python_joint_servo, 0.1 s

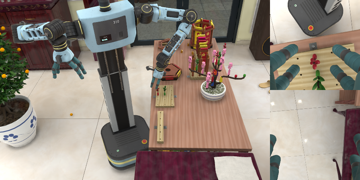R joints 130 56 -107 95 114 -105 -23, 455 -287 569, 0 0 -100, 47 88 0, 112, tips 19 -66 131, 19 66 131, -19 66 131, -19 -66 131. L joints 60 78 -124 130 52 -43 28, 172 236 122, -16 -22 -96, -82 57 0, 50, tips 18 33 131, 19 -33 131, -19 -33 131, -19 33 131. Torso joints 868. Base. Camera 1421 -239 1197, -74 19 -64, 33 94 -9
right.servo_j([2.276, 0.980, -1.875, 1.661, 1.981, -1.826, -0.403])
right.gripper.move(0.112)
right.move_thumb(0.019, -0.066, 0.131)
right.move_index(0.019, 0.066, 0.131)
right.move_middle(-0.019, 0.066, 0.131)
right.move_ring(-0.019, -0.066, 0.131)
left.servo_j([1.042, 1.354, -2.167, 2.263, 0.901, -0.748, 0.496])
left.gripper.move(0.050)
left.move_thumb(0.018, 0.033, 0.131)
left.move_index(0.019, -0.033, 0.131)
left.move_middle(-0.019, -0.033, 0.131)
left.move_ring(-0.019, 0.033, 0.131)
torso.move(0.868)
base.move(0.000, 0.000, 0.000)

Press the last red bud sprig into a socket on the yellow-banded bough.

left.servo_j([1.032, 1.337, -2.169, 2.243, 0.896, -0.735, 0.502])
left.gripper.move(0.048)
left.move_thumb(0.018, 0.031, 0.131)
left.move_index(0.019, -0.030, 0.131)
left.move_middle(-0.019, -0.030, 0.131)
left.move_ring(-0.019, 0.031, 0.131)
